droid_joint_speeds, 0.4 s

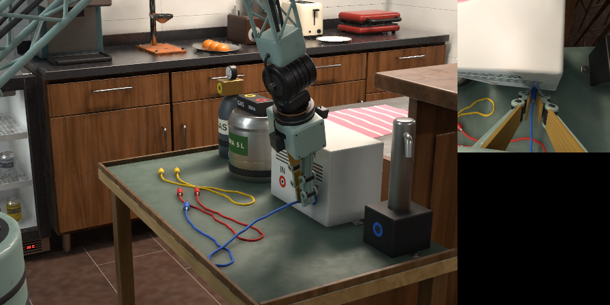R joints -12 48 111 93 11 -76, 839 239 74, 31 26 -92, 0 -96 -27, 14. Torso joints 160. Camera -11 -1033 651, 43 85 -30, 89 -46 -1

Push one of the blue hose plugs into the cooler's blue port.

[0.01, 0.02, -0.03, 0.05, 0.01, -0.06, 1.00, 0.000]
